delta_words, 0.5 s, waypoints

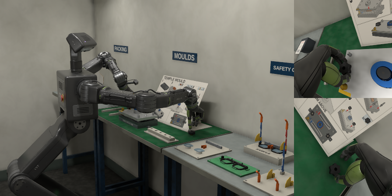R 247 545 1879, -1 100 0, 49 0 87, 50, tips 15 15 124, 24 79 126, 6 79 126, -10 41 65, -21 39 59. L -113 512 2220, 0 100 -1, -39 -1 -92, 32, tips 16 -22 124, 24 -69 125, 7 -69 125, -10 -43 56, -22 -42 51. Base. Camera 600, 0 20 98, 100 1 0

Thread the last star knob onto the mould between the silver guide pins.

R left 2 down 36 near 5 cw 1 open 1t500500500i500500500m500500500r500500500l500500500 L right 0 close 15t502483496i499507498m500507498r500501500l500500500 B500500500
